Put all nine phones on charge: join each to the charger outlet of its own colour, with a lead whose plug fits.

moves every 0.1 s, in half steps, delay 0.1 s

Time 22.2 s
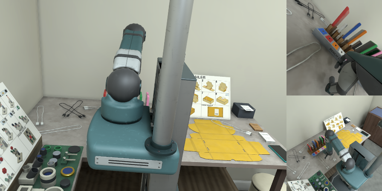C521 R495675551508600505494495600018t517524606i517570607m506544574e496536518

R500506500
R500506500
R500506500
R500506500
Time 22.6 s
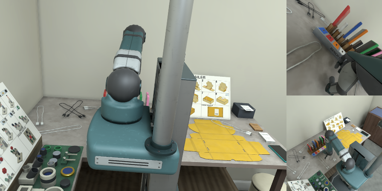C521 R495677551508600505494495600018t517524606i517570607m506544574e496537518

R499504498
R499504498
R500506500
R500506500
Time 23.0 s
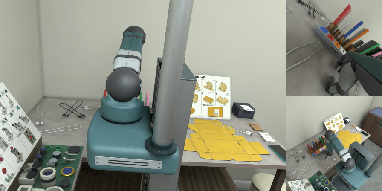C521 R495678551508600505494495600018t517524606i517570607m506544574e496538519

R500506500
R500506500
R500504500
R500504500
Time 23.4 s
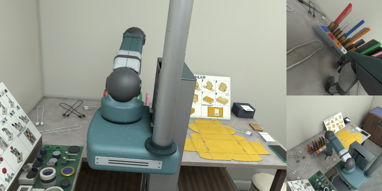C521 R495679551508600505494495600018t517524606i517570607m506544574e496540519

R500506500
R500500500
Rt501500501
hold
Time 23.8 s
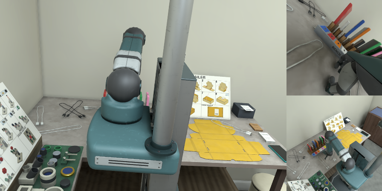C521 R495679551508600505494495600018t516524606i517570607m506544574e496540519

hold
hold
hold
R503458489501504502500t500495501i500504500
R503414476501508504500t498484507i498514509
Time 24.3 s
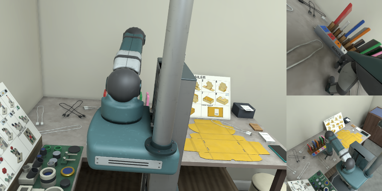C521 R495678550508600505494495600018t517524606i517570607m506544574e496540519

R504398470502508506500t498483514i498516516
R503400468502508506500t499486515
R502400470500508506500i500507508
R502400470500508506500t500498504
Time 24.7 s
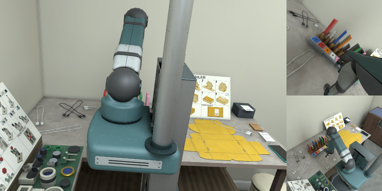C521 R495656544504600506501494600044t515506621i515587623m506544574e496520510

R502400470500508506500
R499402475500510508500t499499500
R487414498501510510500
R471432527502510514500
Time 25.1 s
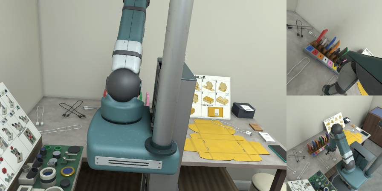C521 R495635539499600507508493599046t515505623i515589624m506544574e496500492

R452462556501508518500t500499500
R439488574501506518500
R431500577501506518500
R426500574502506520500
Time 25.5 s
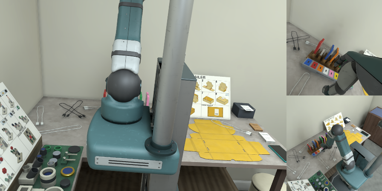C521 R484628551487599508515494599047t515504623i515589624m506544574e491495486

R420500569502506520500
R419500564499504519500
R416500560499504519500
R413500557499504519500
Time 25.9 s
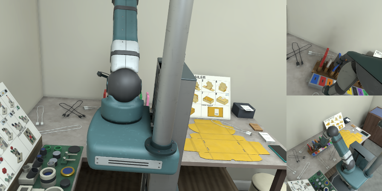C521 R466627567473596509520496598047t515504623i515589624m506544574e485500492

R411500551499504519500
R408500550499504519500
R407502546499504519500
R406502540497504518500
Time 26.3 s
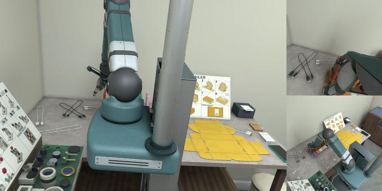C521 R446628578460591509524501597047t515504623i515589624m506544574e477506497

R405506538497504518500
R411514537497504518500
R432544539498506515500
R457572540499508511500
